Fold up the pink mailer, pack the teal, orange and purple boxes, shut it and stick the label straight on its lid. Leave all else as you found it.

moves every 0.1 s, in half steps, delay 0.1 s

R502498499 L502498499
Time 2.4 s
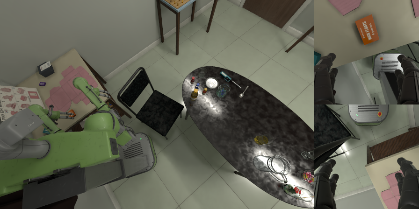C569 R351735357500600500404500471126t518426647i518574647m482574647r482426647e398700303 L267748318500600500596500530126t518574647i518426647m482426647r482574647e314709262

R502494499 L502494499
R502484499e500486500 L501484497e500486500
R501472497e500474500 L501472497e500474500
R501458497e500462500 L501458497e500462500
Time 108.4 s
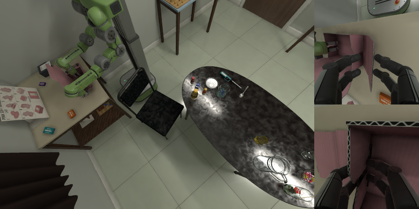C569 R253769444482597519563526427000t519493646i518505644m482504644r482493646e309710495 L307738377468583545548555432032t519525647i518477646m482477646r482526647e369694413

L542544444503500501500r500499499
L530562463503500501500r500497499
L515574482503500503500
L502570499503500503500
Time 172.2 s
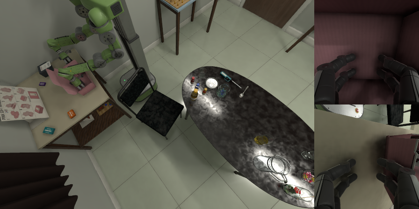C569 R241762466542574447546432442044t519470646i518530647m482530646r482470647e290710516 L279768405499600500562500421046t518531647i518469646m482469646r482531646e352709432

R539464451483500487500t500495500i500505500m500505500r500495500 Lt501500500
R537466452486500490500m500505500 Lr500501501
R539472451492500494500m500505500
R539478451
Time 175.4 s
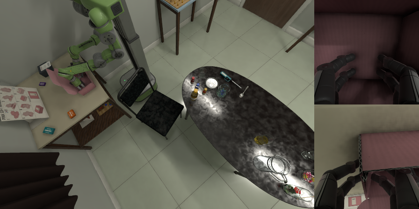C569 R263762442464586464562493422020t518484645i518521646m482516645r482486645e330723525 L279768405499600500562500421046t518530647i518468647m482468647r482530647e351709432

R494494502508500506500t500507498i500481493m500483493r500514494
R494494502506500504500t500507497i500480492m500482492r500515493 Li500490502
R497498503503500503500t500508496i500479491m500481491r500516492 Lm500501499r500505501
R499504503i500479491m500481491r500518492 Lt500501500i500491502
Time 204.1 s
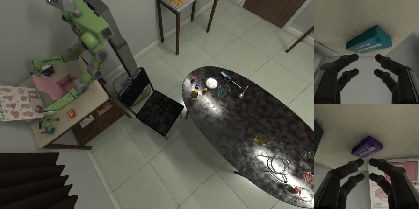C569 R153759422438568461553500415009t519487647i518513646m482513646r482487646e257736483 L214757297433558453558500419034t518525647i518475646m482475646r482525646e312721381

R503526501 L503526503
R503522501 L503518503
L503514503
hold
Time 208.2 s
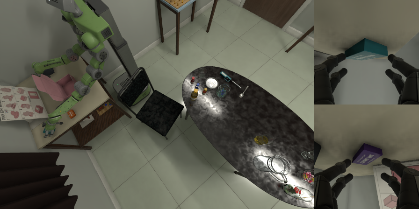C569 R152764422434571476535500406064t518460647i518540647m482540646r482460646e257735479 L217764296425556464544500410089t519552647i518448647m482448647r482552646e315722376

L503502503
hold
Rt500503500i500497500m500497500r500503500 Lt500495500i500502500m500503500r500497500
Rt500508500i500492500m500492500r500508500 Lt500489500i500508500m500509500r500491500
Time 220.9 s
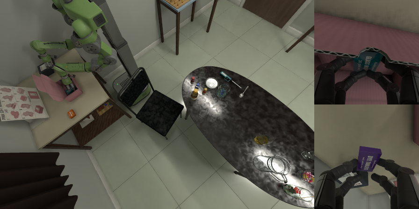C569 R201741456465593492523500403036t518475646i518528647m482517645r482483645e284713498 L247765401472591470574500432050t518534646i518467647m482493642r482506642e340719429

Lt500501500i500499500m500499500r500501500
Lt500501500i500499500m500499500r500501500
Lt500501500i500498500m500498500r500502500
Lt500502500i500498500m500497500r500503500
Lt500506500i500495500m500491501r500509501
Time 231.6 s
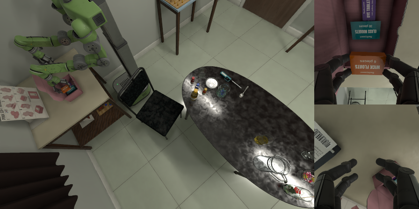C569 R203733456508599489600491497039t518473646i518528647m482528646r482472647e264697493 L256740389509599489579500561069t519545647i518460646m482459646r482544647e322694418

hold
R505498503496518495500 L503536501e498528501
R508496504491536492500 L501572504
R510494505489546491500 L502592506
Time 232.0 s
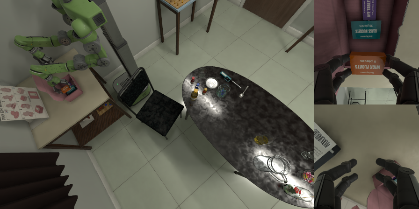C569 R203733456509599488599490493039t518473646i518528647m482528646r482472647e264697493 L256743388508599489579500561069t519545647i518460647m482459647r482544647e323695418

R511490507489546491500 L501582504498498501500
R511492507488546489500e509508516 L503570503e503524501
R511494507488546489500 L503554501
R511494507488544489500e507504508 L503538501e502534499
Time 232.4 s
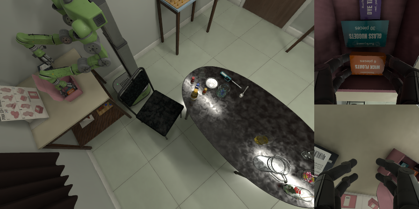C569 R205732457509597476591482462039t518473646i518528647m482528646r482472647e267697497 L255760389509599489578499562069t519545647i518460647m482459647r482544647e323704419

R510494505488544489500 L503526501t500496500i500510499m500509499r500487499
R510494505489546491500 L502512499t500499500i500503500m500503500r500496500
R512492504491546491500 L502502499t500501500i500499500m500499500r500501500
R512492504490544489500 Lt500501500i500499500m500499500r500501500
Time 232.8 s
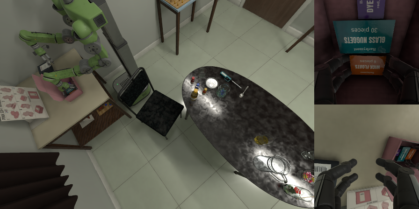C569 R206731458507594466572472437039t518473646i518528647m482528646r482472647e271700500 L255766389509599489578500562070t519545647i518459647m482459647r482545647e324709419

R511490503488544489500 Lt500502500i500498500m500498500r500501500
R513490502488544489500 Lt500502500i500498500m500498500r500502500
R515488499489544487500 L502492499t500506500i500493500m500493500r500505500
R515486495489544485500 L502460499t500504500i500492500m500492500r500505500
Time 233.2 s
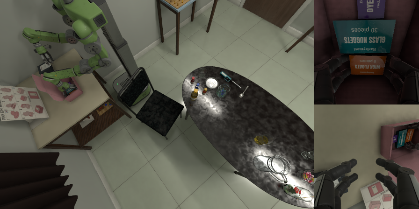C569 R208729458501590457546461420039t518473646i518528647m482528646r482472647e276704503 L255767389509599489578500562075t519548647i518457647m482456647r482547647e324709419

R515482493489544485500 L502424499t500502500r500503500
R517476488488542483500 L503402501
R521468480487540481500 L504402501501504502500t500495500i500503500m500503500r500497500
R526456464487536475500 L511434501504518505500t500489500i500509500m500510500r500492500
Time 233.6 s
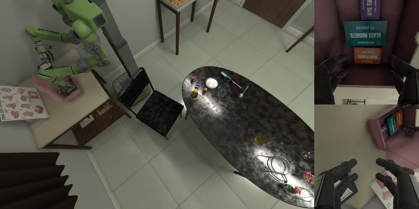C569 R211725457496586450514451414039t518473646i518528647m482528646r482472647e280707504 L255754389508599489578500562086t519551647i518449647m482449647r482551647e323702419

R529442448485532469500 L520472502505534509500t500487500i500512500m500512500r500488500
R532432439486530465500 L522492501506542511500i500512500m500512500r500488500e535538503
R533430436486528465500e488484489 L522494501506544513500i500512500m500512500r500488500e532544502
R533428436484528465500 L522496501506544513500t500495500i500512500m500512500r500488500
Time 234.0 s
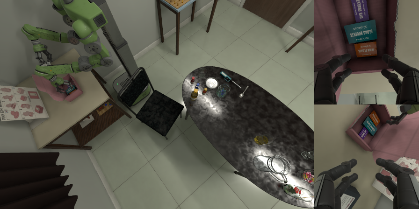C569 R216714447500582442483443419039t518473646i518528647m482528646r482472647e278705502 L258745389500600491589504545062t519539647i518460647m482460647r482541647e328702420

R533430436484528463500 L524496503506546511500t500491500i500512500m500512500r500488500
R533428436484528463500 L522494501504546511500t500488500i500505500m500505500r500495500
R532432437484528463500 L518494498503544509500t500494500i500505500m500505500r500494500
R525440437487524460500 L518496498502544506500t500497500i500501500m500501500r500499500
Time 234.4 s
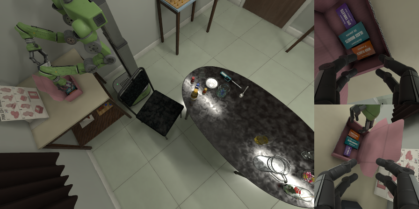C569 R222701435507575434456443430039t518473646i518528647m482528646r482472647e274701498 L261744390490599495598510518044t518532647i518472647m482472647r482529647e335708420

R515452438490518457500 L516496497501546504500t500496498i500508498m500508498r500492498
R502470442494512456500 L513500494501546502500t500497500i500502500m500502500r500498500
R490486444496506455500 L512500492498546501500t500495499i500505499m500505499r500494499
R480498448497500454500 L509500491495546497500t500500501i500498501m500498501r500501501
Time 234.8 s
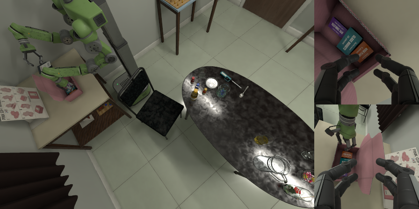C569 R226689420519565427429458444039t518473646i518528647m482528646r482472647e269695493 L265743389485599501597515481031t518525646i518478646m482478646r482523646e338710419

R477504451499496452500 L509500491492546496500t500501500
R476506453499494452500 L507500489492544494500
R475508451499494454500 L506502487491544492500
R475510451499496454500 L504502488489544491500r500501500
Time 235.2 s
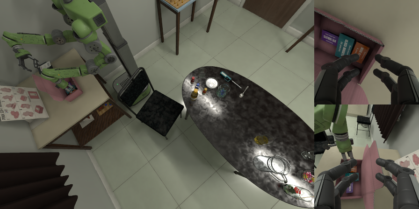C569 R222689409542555427420484442039t518473646i518528647m482528646r482472647e258688486 L266743387488599501586511450032t518525647i518476647m482476647r482523647e337711418

R476512453500496456500 L504502488489544491500
R478510461500496462500e468488479 L505500490491538492500e493494498
R486506471501498470500e476500485 L506500492494528496500e496492499
R492504484499498484500 L505500496495516497500
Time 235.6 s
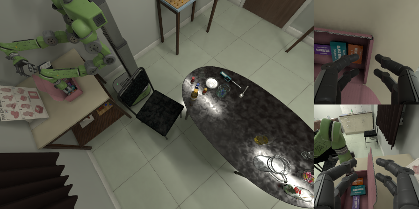C569 R218691399560539430421510439039t518473646i518528647m482528646r482472647e247682479 L267744384494600497567502426033t518525647i518476647m482476647r482524647e335711418

hold
R503498501500500500500
hold
hold
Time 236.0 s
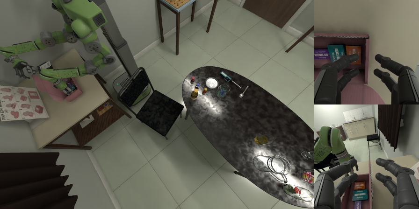C569 R216691396563534430423516438039t518473646i518528647m482528646r482472647e244681477 L267744383495600495562500421033t518525647i518476647m482476647r482524647e335710418

R508524493499500503500t500502500i500497500m500497500r500503500e503532495 L501532502t500497500i500503500m500503500r500497500e497498499
R514548485497500503500t500504500i500495500m500495500r500506500 L500562500t500496499i500505499m500505499r500494499
R516554484i500495500 L502566499t500488496i500517494m500517494r500483494
R513542489t500504500i500496500m500496500r500505500 L502544499t500496500i500504500m500504500r500496500
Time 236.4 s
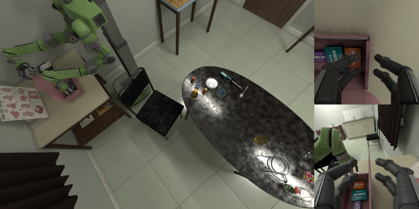C569 R218696395563534430423515438035t518474646i518526647m482526646r482474647e245687477 L267751383495600496562500421028t518523646i518478647m482478647r482522647e336712418

R510534492t500503499i500494498m500494498r500506498 L503522501t500498501i500502501m500502501r500498501
R509522495t500511497i500483495m500484495r500517494 Lt500500502i500499503m500499503r500506503
R506512498t500503500i500496500m500497500r500504500 Lt500497501i500502501m500502501e497514499
Rt500502502i500499502m500499502r500501502 L503500501t500496500i500504500m500504500
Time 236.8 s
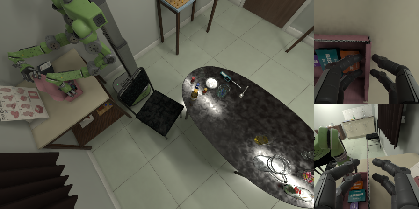C569 R219703393563534430423514438021t518480645i518517645m482518645r482483645e247691476 L267757383495600495562500421017t518517646i518484646m482484646r482517646e337715419

Rt500500502i500501503m500501503r500499503 Lt500495500i500505500m500505500
Rt500503501i500498501m500498501r500503501 Lt500495500i500505500m500505500
Rt500505500i500495500m500496500r500505500 Lt500501500i500505500m500505500
Rt500505500i500495500m500495500r500505500 Lt500501500i500505500m500505500
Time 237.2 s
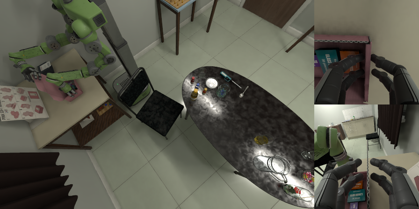C569 R220704393563534430423514438015t518483647i518515647m482515647r482486647e247692476 L267757383495600495562500421008t519513647i518489647m482489647r482519647e337716419

Rt500505500i500495500m500495500r500505500 Lt500488495i500516493m500516493r500483494
Rt500505500i500495500m500495500r500505500 Lt500475487i500530481m500530481r500467483
Rt500505500i500494500m500495500r500505500 Lt500466479i500539470m500539470r500458473
Rt500505500i500497500m500495500r500502500 Lm500537471r500464476
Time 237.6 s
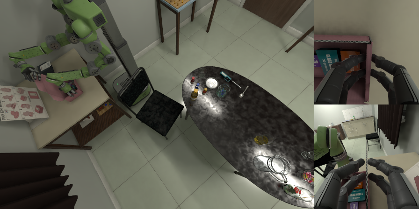C569 R220704393563534430423514438005t518489647i518510647m482511647r482491647e247692476 L267757383495600495562500421004t519513647i518493646m482493646r482514645e337716419

Rt500502499i500496498m500497499r500504498 Lt500468481i500537472m500537472r500464477
Rt500513492i500479488m500480489r500521488
Rt500524485i500465476m500466477r500536476 Lt500469481
Rt500529480i500459468m500459468r500542467
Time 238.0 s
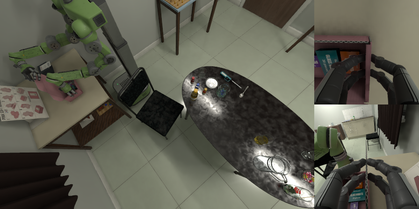C569 R220704393563534430423514438000t518493646i518507646m482507646r482493646e247692476 L267757383495600496562500421002t519512646i518493646m482493645r482512644e337716419

Rt500528481m500460469r500541468
Rt500527482m500461470r500540469
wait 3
R503498503496500506500
R512498511481500525500
R521498518463500546500
R527504523452500558500
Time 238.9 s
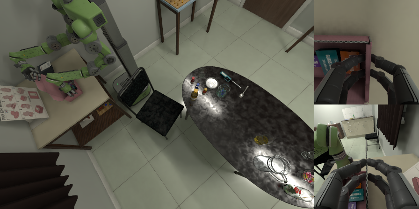C569 R220704393560534428422506438000t518494645i518507646m482506646r482494646e249694478 L267757383495600496562500421002t519512646i518493646m482493645r482512644e337716419

R527508523451500561500
R523516520451500563500
R520520516449498563500
R518526515449498563500
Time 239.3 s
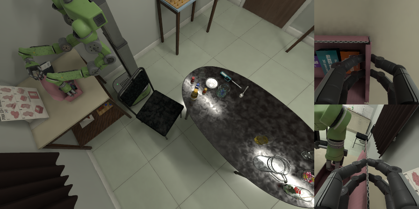C569 R225705397545530416430454445000t519495645i518507646m482506645r482494646e261710486 L267757383495600496562500421002t519511646i518493646m482493645r482512644e337716419

R515530514451498563500
R513534513451500563500 Li500538471r500465478
R509536509451500563500
R504538507449500563500
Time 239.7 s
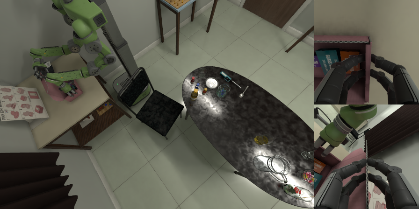C569 R228710399535517408460414469000t519495645i518507646m482506645r482494646e271722492 L267757383495600496562500421002t519512646i518493646m482493645r482512644e337716419

R501540502449498563500
R497542499451500563500
R495540497451500563500
R490540495451500563500
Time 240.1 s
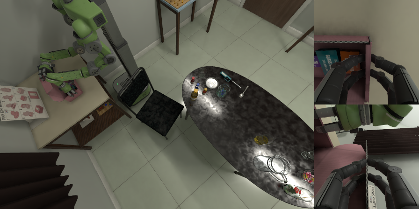C569 R228717399532499405503400502000t518495645i518507646m482506645r482494646e276731495 L267757383495600496562500421002t519512646i518493646m482493645r482512644e337716419

R487536492454500558500
R490524495470500537500
R496508499492500509500
R507486508524500471500
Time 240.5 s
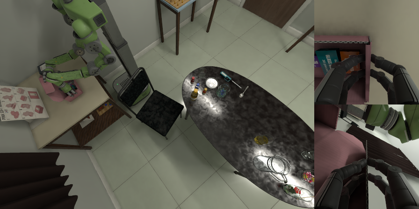C569 R227723398535484408537412530000t518495645i518507646m482506645r482494646e272733493 L267757383495600496562500421002t519511646i518493646m482493645r482512644e337716419

R513468513548500442500
R515456514560500427500
R510454511559500425500
R504456507555500431500
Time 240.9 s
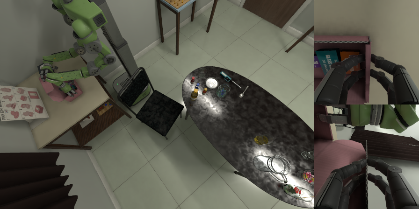C569 R228718399532497405507400505000t518495645i518507646m482506645r482494646e276731495 L267757383495600496562500421002t519511646i518493646m482493645r482512644e337716419

R501460504551500437500
R500466500546500442500
R498472501540500451500
R498482501524500471500
